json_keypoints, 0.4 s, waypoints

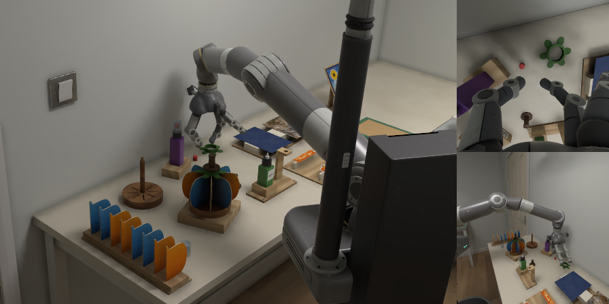R 785 206 79, 5 -1 -100, 33 -94 3, 29, tips 0 -27 176, 30 125 157, 0 25 178, -30 125 157. Base. Camera -1093 693 1050, 85 -26 -46, -26 -96 5
{"arm": {"points": [779.5, 208.1, 198.6, 776.9, 229.2, 78.1, 793.0, 183.4, 79.5], "thumb": [0.0, -27.4, 175.9], "index": [30.3, 125.0, 156.8], "middle": [0.0, 24.5, 178.1], "ring": [-30.3, 125.0, 156.8]}, "base": [0.0, 0.0, 0.000]}

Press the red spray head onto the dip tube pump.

{"arm": {"points": [784.3, 228.4, 179.5, 795.8, 245.3, 58.7, 779.9, 198.6, 60.8], "thumb": [0.0, -27.2, 176.0], "index": [30.3, 124.2, 156.4], "middle": [0.0, 24.3, 178.1], "ring": [-30.3, 124.3, 157.4]}, "base": [-0.2, 0.0, 0.000]}
